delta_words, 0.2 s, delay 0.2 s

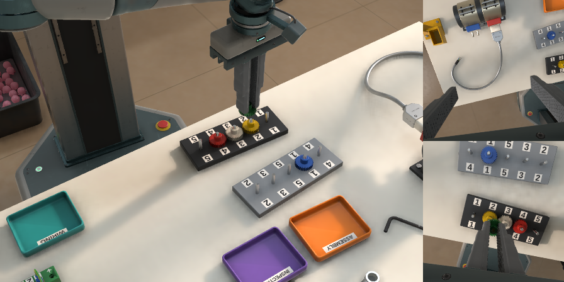R 47 687 733, -1 100 0, -81 -1 -59, 13. L 325 461 810, 0 100 0, -90 0 -43, 128. Camera 769, -2 73 68, 100 3 0

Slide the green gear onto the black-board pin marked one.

R right 37 down 15 away 20 tipright 1 close 12 L right 0 tipaway 0
